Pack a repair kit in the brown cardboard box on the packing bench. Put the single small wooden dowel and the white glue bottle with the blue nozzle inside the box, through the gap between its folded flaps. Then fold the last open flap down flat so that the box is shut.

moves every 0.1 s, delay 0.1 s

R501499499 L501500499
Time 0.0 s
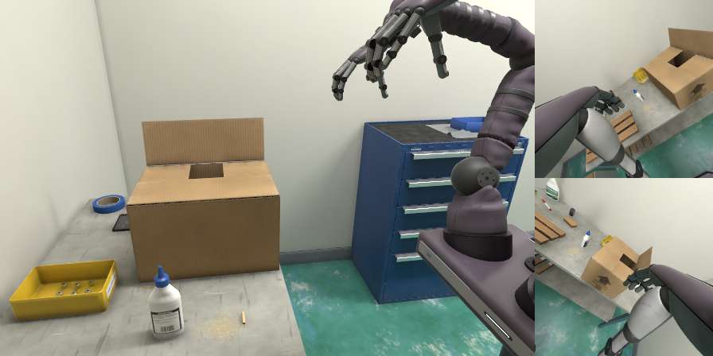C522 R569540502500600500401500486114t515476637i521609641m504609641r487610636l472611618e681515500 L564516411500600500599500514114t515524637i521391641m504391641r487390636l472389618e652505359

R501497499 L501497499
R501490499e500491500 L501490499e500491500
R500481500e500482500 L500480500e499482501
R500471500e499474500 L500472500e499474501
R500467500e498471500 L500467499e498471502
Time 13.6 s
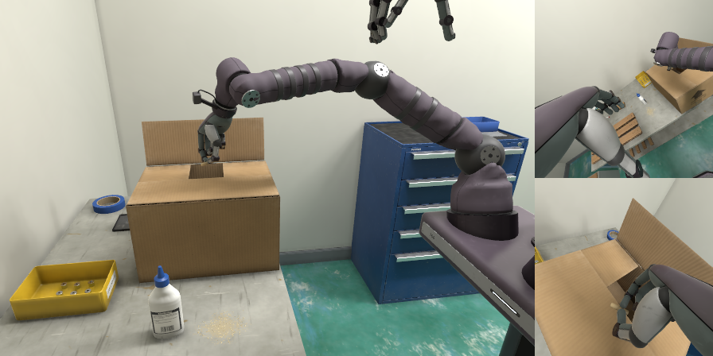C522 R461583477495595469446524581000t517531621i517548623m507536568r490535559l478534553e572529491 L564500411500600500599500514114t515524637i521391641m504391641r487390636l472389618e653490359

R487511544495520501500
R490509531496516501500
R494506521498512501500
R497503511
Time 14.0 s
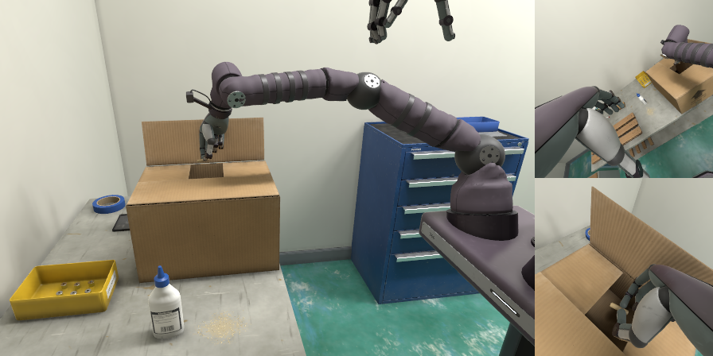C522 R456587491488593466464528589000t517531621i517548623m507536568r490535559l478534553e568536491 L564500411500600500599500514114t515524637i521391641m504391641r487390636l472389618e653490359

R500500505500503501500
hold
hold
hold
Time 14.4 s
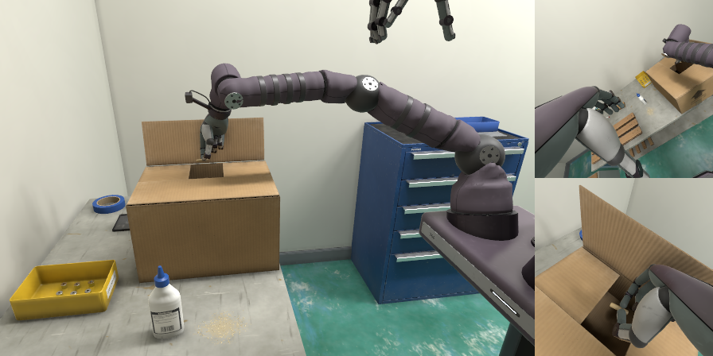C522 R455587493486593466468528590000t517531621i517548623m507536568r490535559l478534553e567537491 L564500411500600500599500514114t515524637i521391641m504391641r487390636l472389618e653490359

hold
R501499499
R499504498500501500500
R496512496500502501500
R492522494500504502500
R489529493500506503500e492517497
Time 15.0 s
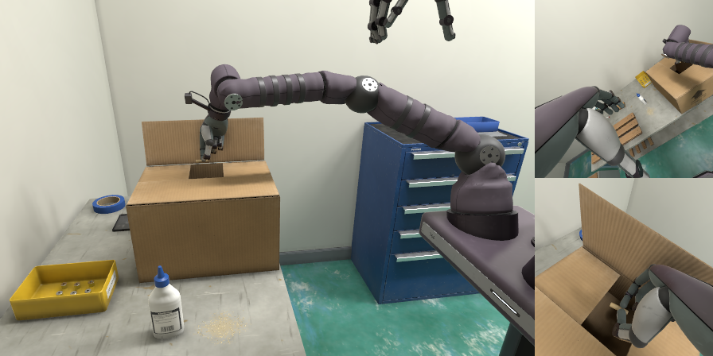C522 R454589493486593466469528591000t517531621i517548623m507536568r490535559l478534553e567538490 L564500411500600500599500514114t515524637i521391641m504391641r487390636l472389618e653490359

R488532493499507503500t500501500i501495497
R488534493498507504500
R488534493497507504500
R488535493496507505500
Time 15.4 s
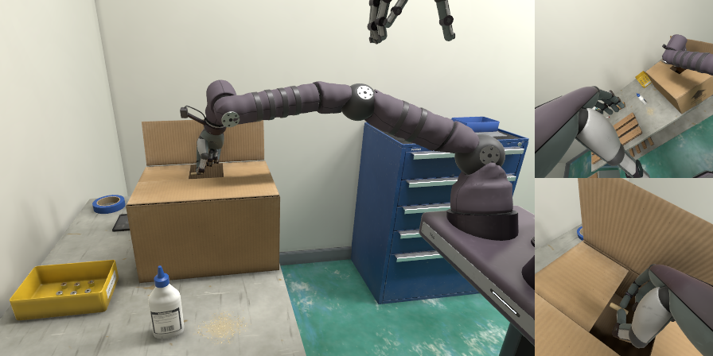C522 R450598491481592466474528592000t517530622i517548623m507536568r490535559l478534553e564544489 L564500411500600500599500514114t515524637i521391641m504391641r487390636l472389618e653490359

R489535493495507505500
R489533493495506505500
R490531493494505504500
R491529492493504504500
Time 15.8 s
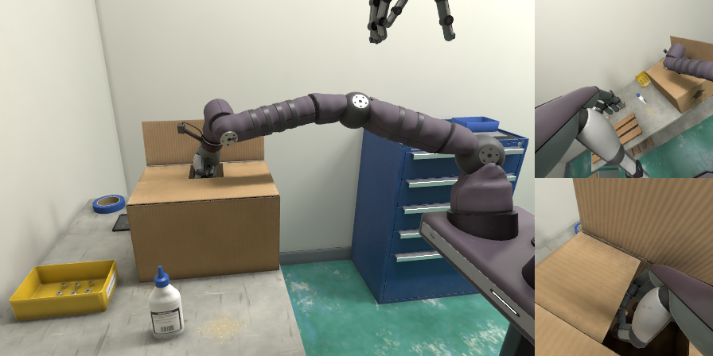C522 R446610488473589464479531593000t517530622i517548623m507536568r490535559l478534553e562549489 L564500411500600500599500514114t515524637i521391641m504391641r487390636l472389618e653490359

R492528492492503504500
R492527492492502505500
R493525492493502504500
R494521493494502504500
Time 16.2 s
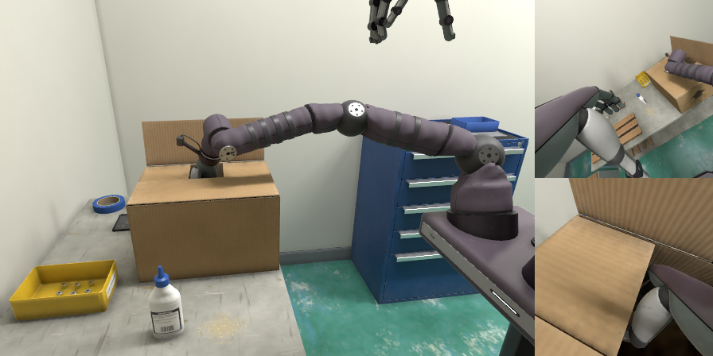C522 R442619486468585458481538591000t517530622i517548623m507536568r490535559l478534553e560554489 L564500411500600500599500514114t515524637i521391641m504391641r487390636l472389618e653490359

R496515495
R499508497497501502500
hold
hold
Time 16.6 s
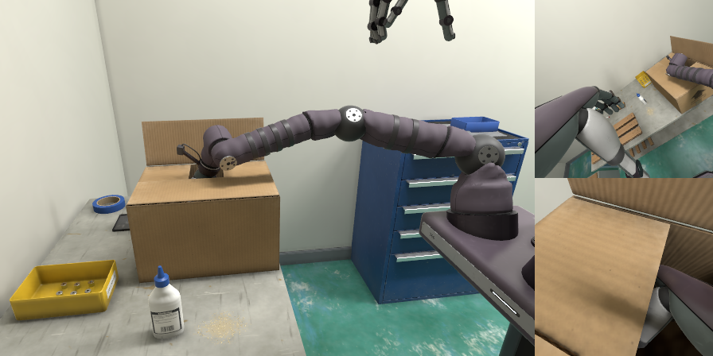C522 R440625484465581454481542589000t517530622i517548623m507536568r490535559l478534553e559557489 L564500411500600500599500514114t515524637i521391641m504391641r487390636l472389618e653490359

hold
R501499499
hold
Ri501498498
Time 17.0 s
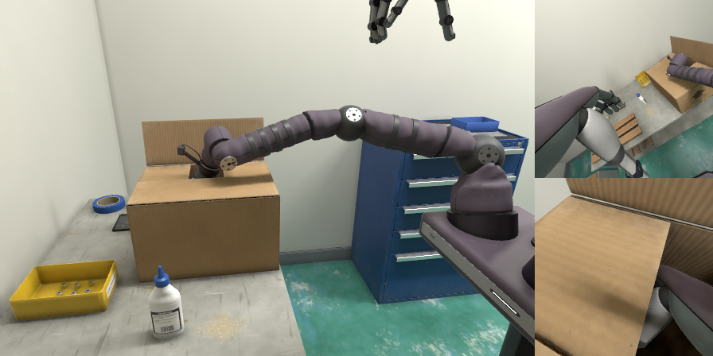C522 R440625484464581453482543588000t517530622i517548623m507536568r490535559l478534553e560557489 L564500411500600500599500514114t515524637i521391641m504391641r487390636l472389618e653490359

Rt500500499i500499500
Rt500498500i500502500
Rt499495501i499504500
Rt499494501i499509500m500500503r500499503l500499502
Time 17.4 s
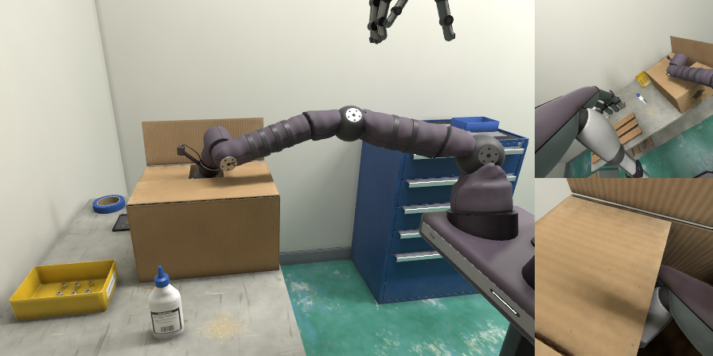C522 R440625483464581453481543588000t517529622i518549623m507536568r490535559l478534553e560557489 L564500411500600500599500514114t515524637i521391641m504391641r487390636l472389618e653490359

Rt500498500m500499507r500498506l500498505
Rt500501499m499500508r501497508l500498506
Rm499499507r501499506l500499506
R504492502502499499500m500500505r501499505l500499504
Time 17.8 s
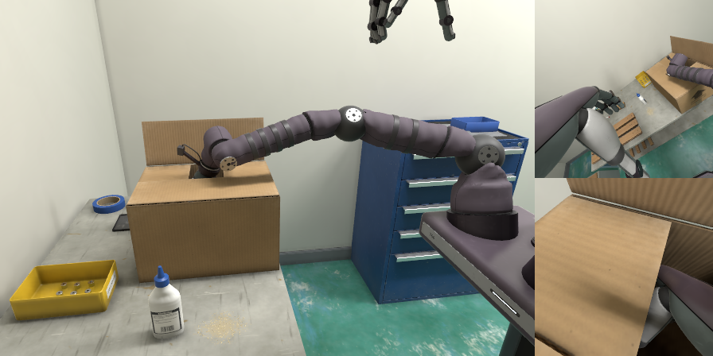C522 R440625483464581453482543588006t516526622i516557623m507536575r491533566l478532559e560557489 L564500411500600500599500514114t515524637i521391641m504391641r487390636l472389618e653490359

R507482505505499498500
R511469508508498496500m500500502l500500501e503487500
R514460510511497495500l500500501
R516455511511496494500
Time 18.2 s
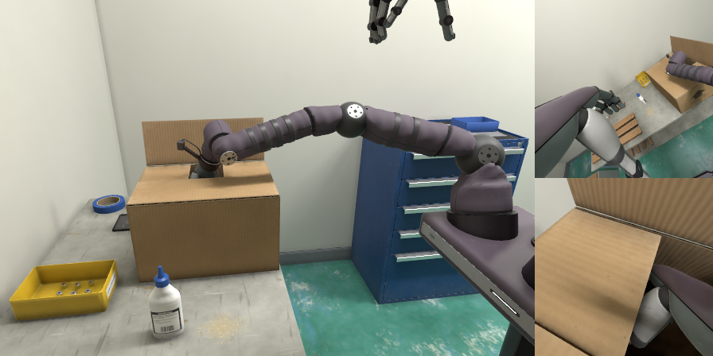C522 R442620485467584457481539590005t516526622i516558623m507535579r492532570l478532562e560555489 L564500411500600500599500514114t515524637i521391641m504391641r487390636l472389618e653490359

R517452510510494493500
R518451509508492493500
R519452507507491494500
R520451507506491495500
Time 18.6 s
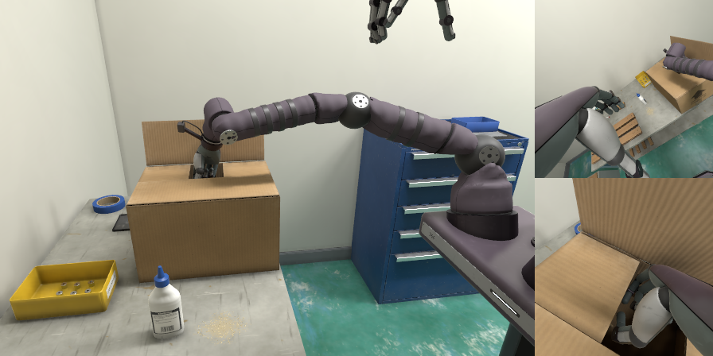C522 R447606489476590465478530593005t516526622i517558623m507535580r492532570l478532562e562548489 L564500411500600500599500514114t515524637i521391641m504391641r487390636l472389618e653490359

R520452507505491495500
R518454503504490496500
R515457496504487497500
R510462488505484498500
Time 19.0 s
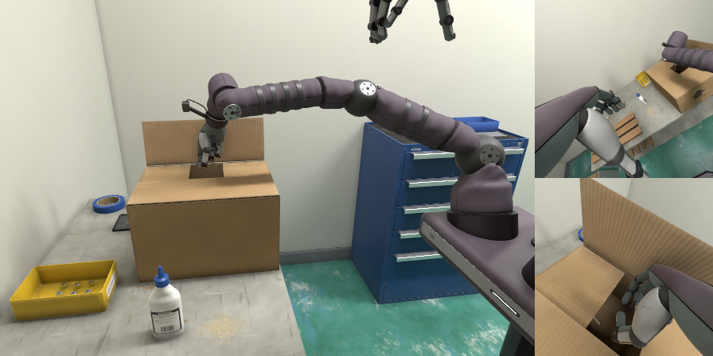C522 R453591491484593468470526592005t516526622i517558623m507535580r492532570l478532562e565540490 L564500411500600500599500514114t515524637i521391641m504391641r487390636l472389618e653490359

R507469482506482499500
R503477481506483500500
R502484484504487500500
R501489489502491500500
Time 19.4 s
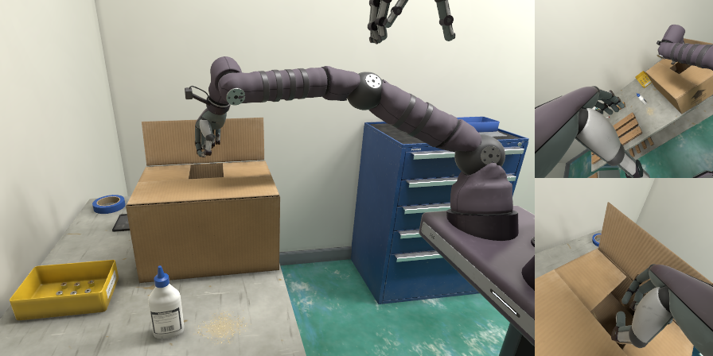C522 R455582487491595471453521586005t516526622i517558623m507535580r492532570l478532562e568535488 L564500411500600500599500514114t515524637i521391641m504391641r487390636l472389618e652490359

hold
hold
hold
hold
hold
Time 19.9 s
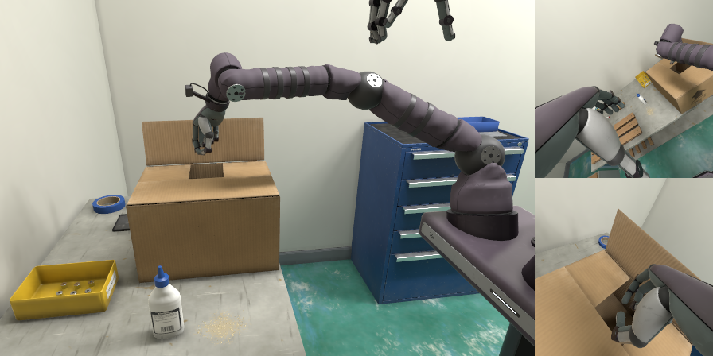C522 R455580485492596472448521583005t516526622i517558623m507535580r492532570l478532562e568535487 L564500411500600500599500514114t515524637i521391641m504391641r487390636l472389618e652490359

hold
R502499499
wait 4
Rt501497505i499505505m500500505
Rt501483515i499517511m499504523
Rt500466518i500537516m497535551
Rt502456510i506543512m497555552
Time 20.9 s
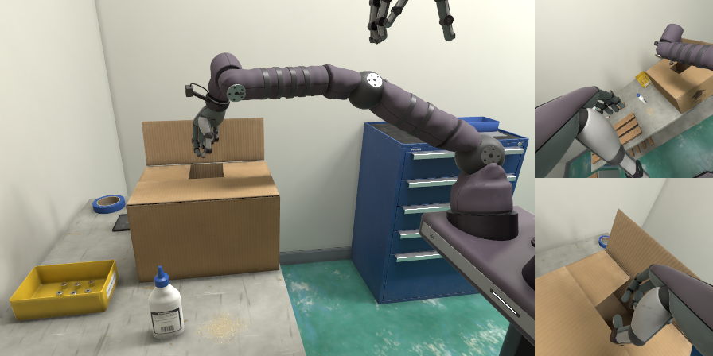C522 R455580485492596472448521583034t517510637i515576635m505540607r492532570l478532562e568535487 L564500411500600500599500514114t515524637i521391641m504391641r487390636l472389618e653490359

Rt500467501i506532505m501566534
Rt498483497i507516500m503544510
Rt497494498m503523501
Rm501508500
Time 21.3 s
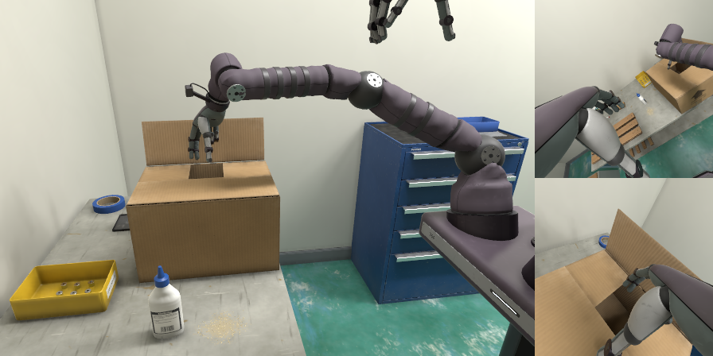C522 R455580485492596472448521583114t516477638i522608640m506605640r492532570l478532562e568535487 L564500411500600500599500514114t515524637i521391641m504391641r487390636l472389618e652490359

hold
Rt500499500
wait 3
R501499486502496501500t500505502i500493500m500494500e499500499
R500499471503491501500t500511502i500487500m500488500e499500495
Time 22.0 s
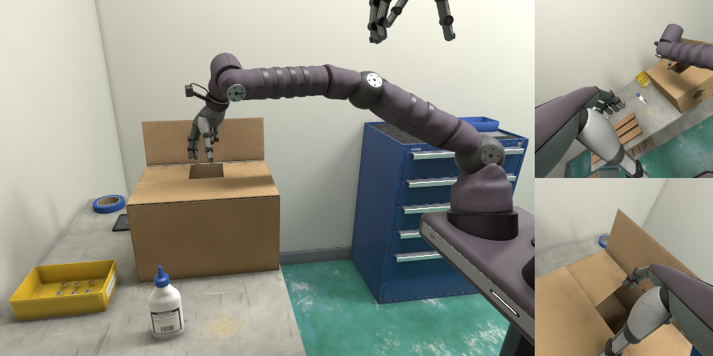C522 R455580485492596472448521583114t515475637i524609640m507610641r492532570l478532562e568535487 L564500411500600500599500514114t515524637i521391641m504391641r487390636l472389618e652490359

R498499451505484502500t500511502i500487500m500488500
R497499438506480502500t500513501i500487500m500488500
R497500429507477503500t500512500i500487500m500488500
R497501426507476503500t500511500i500487500m500488500
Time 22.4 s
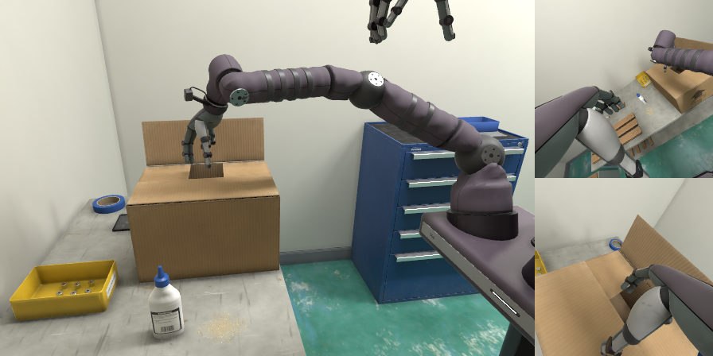C522 R454580473495597475437516576092t515488640i524594640m507596641r492532570l478532562e568534485 L564500411500600500599500514114t515524637i521391641m504391641r487390636l472389618e653490359

R497503426507476504500t500509500i500488500m500488500
R496504427506476504500t500512500i500489500m500488500
R496506428506476505500t500511500i500495500m500494500e494512471
R497508429506476505500i500496500m500495500e493514471
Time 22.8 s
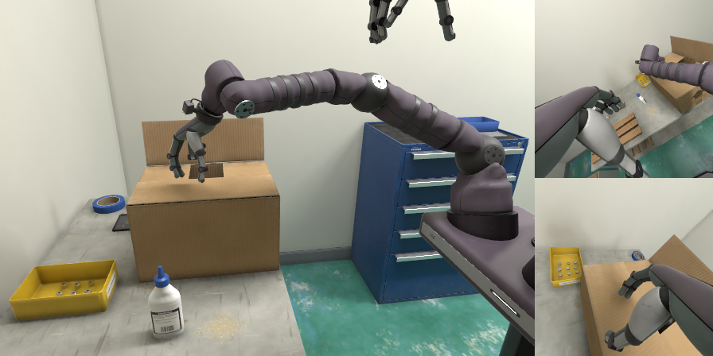C522 R453581450497598482419508558063t515502640i524578640m507581641r492532570l478532562e567535475 L564500411500600500599500514114t515524637i521391641m504391641r487390636l472389618e653490359

R497511430506476506500t500497500i500499500m500499500e493516474
R497514432505476506500t500501500i500495500m500495499r500500498l500500498e494516473
R497518435504476506500t500501500i500499500m500498500r500500501l500500501
R497521438504476507500i500498500m500497500r499500500l501500500
